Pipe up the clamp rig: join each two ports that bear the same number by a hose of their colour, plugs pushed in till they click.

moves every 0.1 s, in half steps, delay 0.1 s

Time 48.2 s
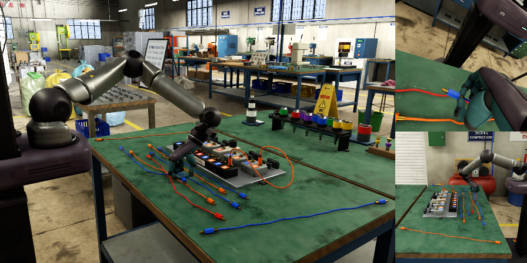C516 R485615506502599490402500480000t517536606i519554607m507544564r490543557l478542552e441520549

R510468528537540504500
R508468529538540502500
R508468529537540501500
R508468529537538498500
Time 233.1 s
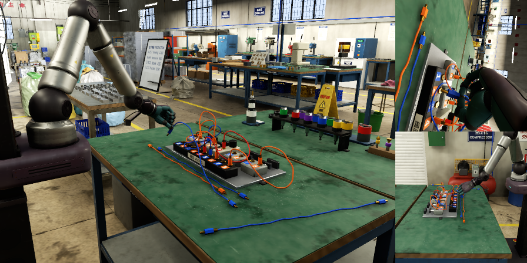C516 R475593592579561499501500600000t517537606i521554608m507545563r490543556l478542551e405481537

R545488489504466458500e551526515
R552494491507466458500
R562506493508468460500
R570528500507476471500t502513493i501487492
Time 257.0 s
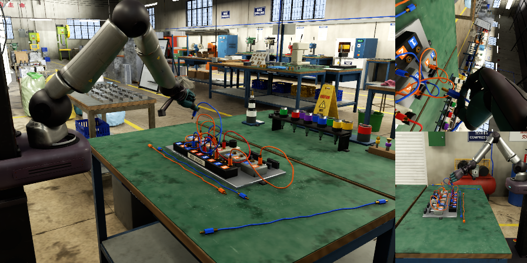C516 R498572596579552532463499593000t517537606i519553608m507545563r490543556l478542551e451485490

R482512649508518475500
R486520651505514478500
R486534651505510481500
R491548647505508481500e487584645
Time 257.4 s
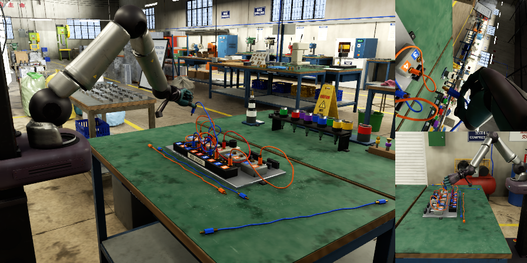C516 R497575618587541526471500596000t518537606i519553608m507545563r490543556l478542551e446489516

R498574623503506485500e503602624
R509600593503504487500
R514606558
R517598530
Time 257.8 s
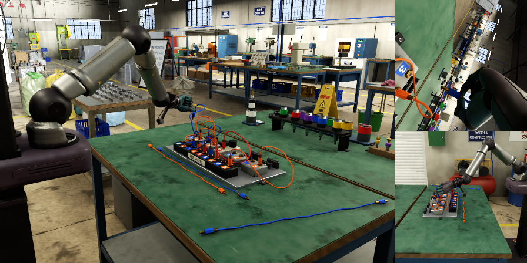C516 R498588635590535524475500597000t517537606i519553608m507545563r490543556l478542551e448505533

R513574513
R508552504t503522485i505479484
R506536501t503518489i504482488m500501498r499501499l500501499
R504528499t502514492i503486491r499501498
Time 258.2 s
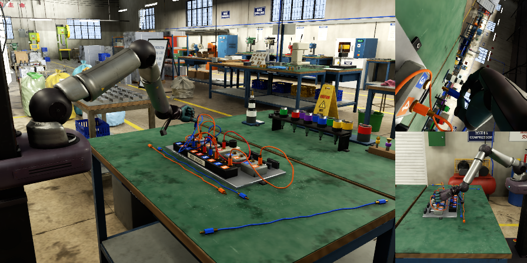C516 R499598637591534524474500597000t517537606i519553608m507545562r490543556l478542551e450513537

R503518500t502513493i503488492m500500499r500500499l500500499
Rl500499500
hold
hold
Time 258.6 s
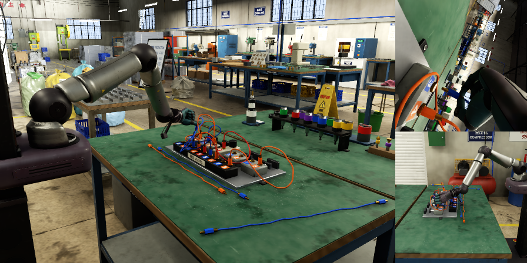C516 R500600637591534524474500597000t517537606i519553608m507545561r490543555l478542550e451515538

hold
hold
Rm500500501r500500501l501500501
R501498494
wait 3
R500496497
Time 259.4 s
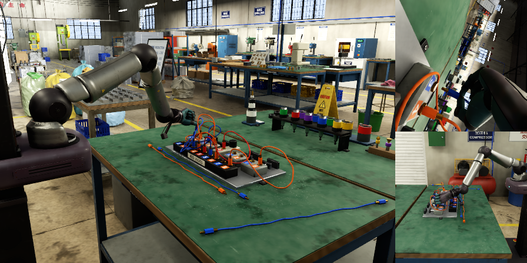C516 R500600637591534524474500597000t517537606i519553608m507545562r490543556l478542551e451515537

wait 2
R499504493
R500510490
R500514490
R499514493
R499512496e506514501
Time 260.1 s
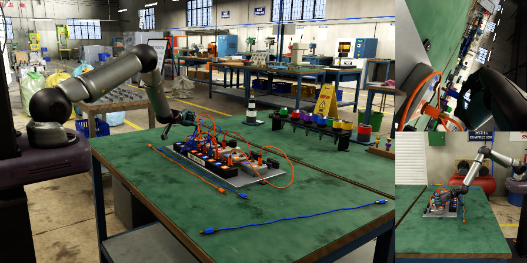C516 R500602636591534524474500597000t517537606i519553608m507545562r490543556l478542551e451516537

R499510496498500501500e505514503
R499508496498500507500e506506498
R496504495496500514500e505496493
R495504494495500519500
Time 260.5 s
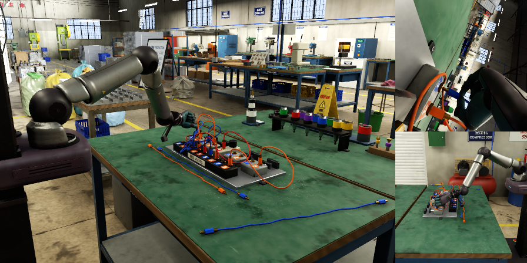C516 R500604636590536524474500597000t517537606i519553608m507545562r490543556l478542551e452517537

R494502492493500524500
R494504492493500524500
R494504492493500524500t502516491i503485490
R492504491493500524500t503518489i504483488
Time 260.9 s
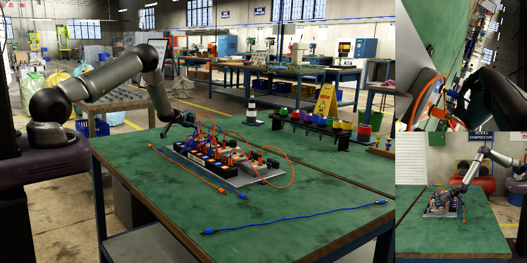C516 R500604635586545523474500597000t517537607i519554609m507545562r490543556l478542551e452515535

R491506492493500524500t503520487i505480485
R491506492494500518500t503522485i505478483
R492506494t504524482i506476480
Rt503525482i506475479
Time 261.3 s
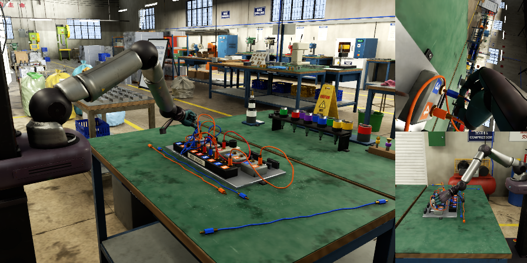C516 R499605635581555521475500597000t518537607i519554609m507545562r490543556l478542551e452512534

hold
hold
hold
R491512495t504527479i507474476
R488516495i507473476
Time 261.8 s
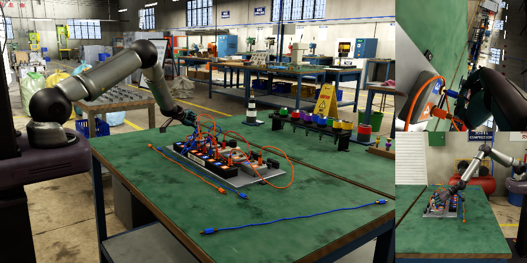C516 R499605635580556521475500597000t518538607i518555610m507545562r490543556l478542551e452512534

R486522493
R488526492
R491524492
R491528489
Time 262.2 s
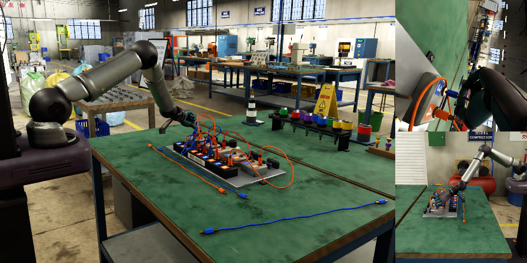C516 R498606634580556521475500597000t518539607i518555610m507545562r490543556l478542551e452513535

R491530489
R490530490
R492532491
R495532491
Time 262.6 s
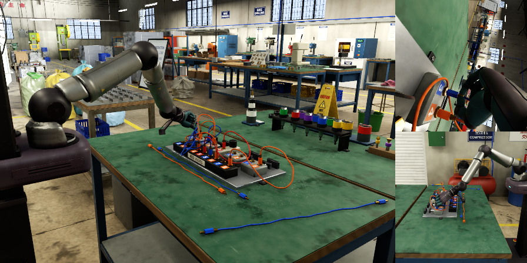C516 R498607634580556521475500597000t518539607i518556610m507545562r490543556l478542551e452514535

R494526492
R495526494
hold
hold
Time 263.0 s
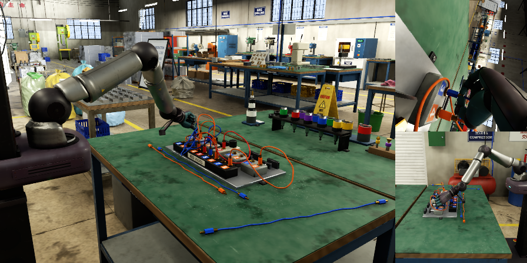C516 R498607634580556521475499597000t518540606i518556610m507545562r490543556l478542551e453514535

hold
R492518496t504523482i507474478m500499501r500500501l500500501
R490512498t502511493i504486489m500499505r500499502
R490506500t500497499i500502496m500499507r500499505l501498504
R491500502t500491500i500508498m500498508r500498505l501497507
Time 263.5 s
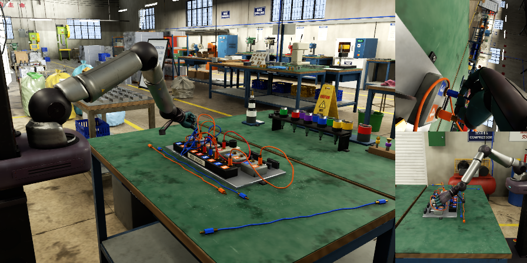C516 R498607634580557520475500597000t518539606i518557608m507544567r490542558l478541552e452514535

R491496502t500489501i499509499m500500504
Rt501490501i499509501m499500502r500500502
Rt500496500i499502500m499501504r500500502l500500502
Rt500501500
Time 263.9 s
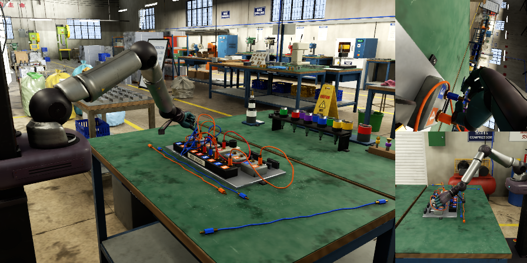C516 R497607635579557520475501597012t518528606i517566607m506544572r490541563l479539558e451513536

Rm500500502r500500502
Ri500499500m500500501r500500502
R497496497
R484486493r500499501e501490492
R470474488503500500500r500499501e495476488
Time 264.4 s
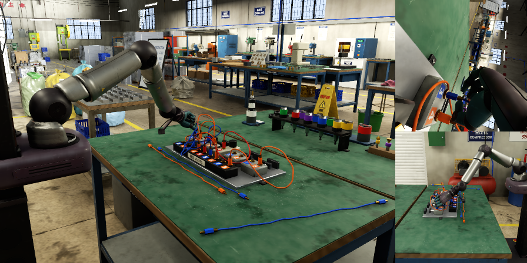C516 R497607635579557520475501597010t518530607i518565607m506543574r490541565l479539559e451512535

R460458486e486460486
R456444484e474446487
R453420484e460428483
R448402478500498503500
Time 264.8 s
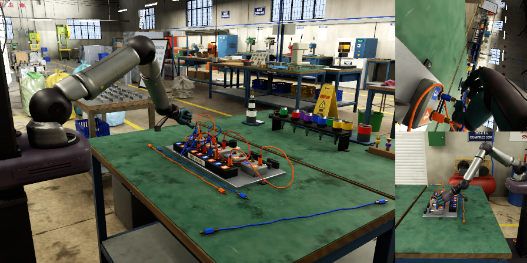C516 R491601633579557521474500597009t518530607i518565607m506543574r490540566l479539559e448505533

R440394458498494507500
R434398432495488512500
R434422404492482519500
R435450380490476526500
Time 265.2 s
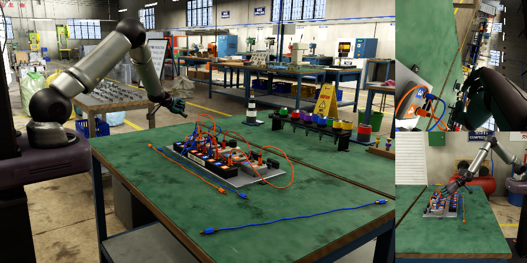C516 R482585627576560523471500596009t518530607i518565607m506543574r490540566l479539559e441489523

R438476364488472530500
R442490359487470531500
R448496357484466531500
R456500361483464532500
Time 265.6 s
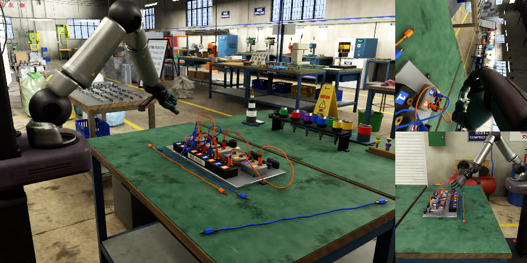C516 R472581608563572530458500591009t518530607i518565607m506543574r490540566l479539559e446482500

R476504370481462531500
R497510383480460529500e544532376
R519516397480458526500e544542402
R536520408481456524500e543548429
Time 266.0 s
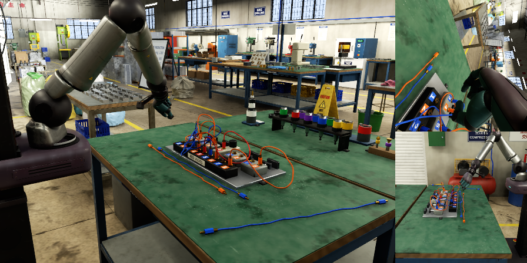C516 R467582591547582532443500582009t518530607i518565607m506543574r490540566l479539559e451484484

R545522416481454524500e543550452
R552524419479454522500e541550471
R553526420477456519500e540548488
R553528420476456517500e537548501
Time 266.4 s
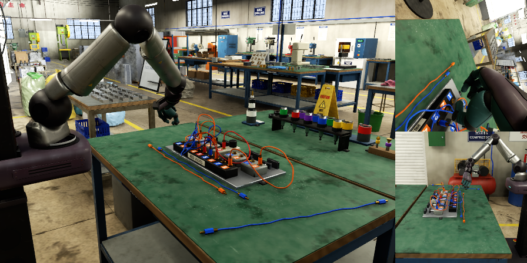C516 R473587576526591532423500564009t518530607i518565607m506543574r490540566l479539559e459493473

R552528421474456516500
R553528423473456514500
R553526423472456513500
R552526424470456511500
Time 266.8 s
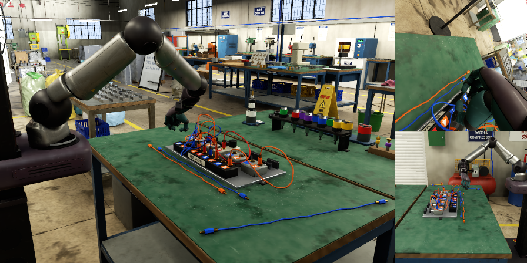C516 R481591564512596524410500544009t518530607i518565607m506543574r490540566l479539559e464500475

R550526423471456508500
R550526423471456508500
R550528423471456506500
R550528423470456504500
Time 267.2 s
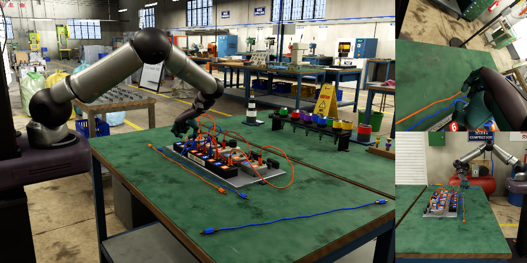C516 R489595551502599511402500522009t518530607i518565607m506543574r490540566l479539559e468507481

R550528425470454501500
R550528425469454500500
R550530425470454498500
R549532424469456497500
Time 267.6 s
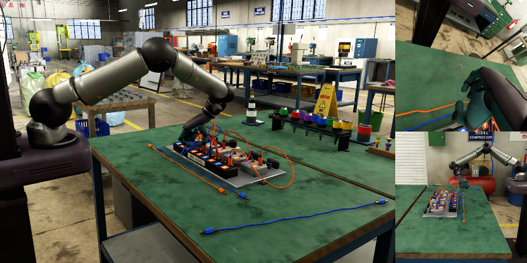C516 R497600539500600495400500497009t518530607i518565607m506543574r490540566l479539559e471512488

R550534423469456494500
R549536424471456493500
R549538424471456490500
R549538424471456490500
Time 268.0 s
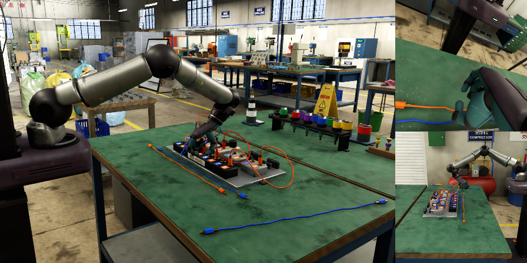C516 R505605527505598481403500474009t518530607i518565607m506543574r490540566l479539559e472517493

R550544423471456487500
R547550425474456487500
R537562438478464489500
R525568458485474491500
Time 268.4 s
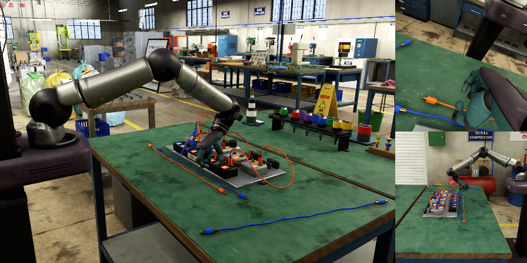C516 R513612515517594469412500453009t518530607i518565607m506543574r490540566l479539559e473519496

R512556477
hold
hold
hold
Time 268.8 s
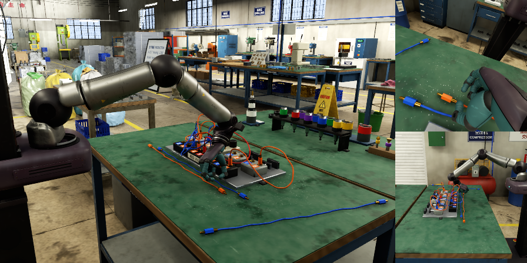C516 R515620511522592466416500445009t518530607i518565607m506543574r490540566l479539559e474523497

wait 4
R498500501
hold
hold
hold
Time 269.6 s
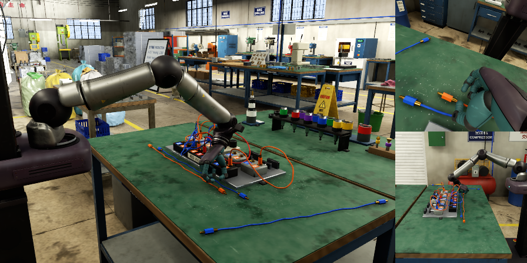C516 R515621511522591466416500445009t518530607i518565607m506543574r490540566l479539559e474523498

hold
R504516489500504500500
R508534481500508500500
R509546480
R506544485500506500500
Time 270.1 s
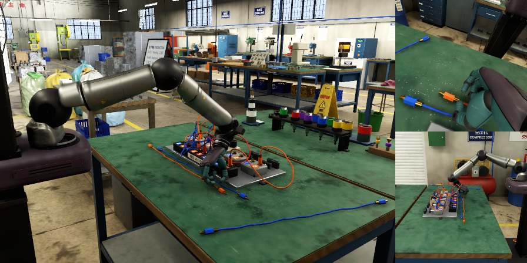C516 R516624509521591466415500447009t518530607i518565607m506543574r490540566l479539559e474525498

R504530492
hold
hold
hold
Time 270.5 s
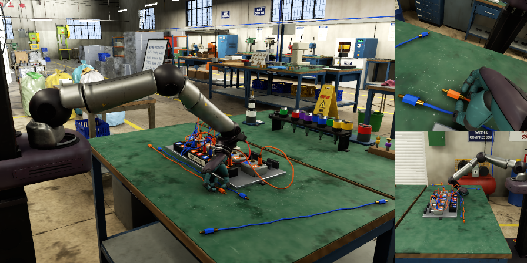C516 R517628508521591465414500449009t518530606i518565607m506543574r490540566l479539559e475530498

hold
hold
Rt500504500i501495500
R499500498
hold
